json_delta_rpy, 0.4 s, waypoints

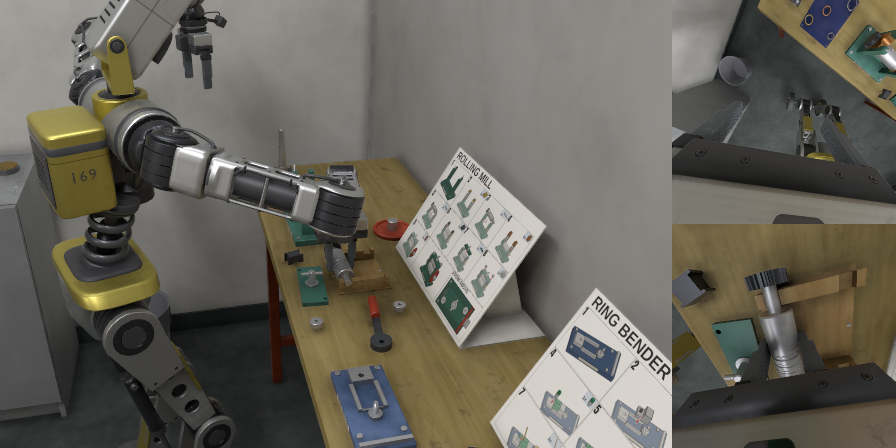R 422 -199 32, 0 0 -100, 94 -34 0, 38. L 339 342 342, 0 0 -100, 0 -100 0, 110. Base. Camera -307 -1277 815, 49 74 -46, 83 -55 1

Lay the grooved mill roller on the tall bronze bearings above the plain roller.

{"right": {"position": {"x": 0.0, "y": 0.9, "z": 41.0}, "rotation": {"roll": 0.0, "pitch": -0.1, "yaw": 0.0}, "grip": 0.26}, "base": {"forward": 0.2, "left": 0.0, "turn_left": 0.0}}
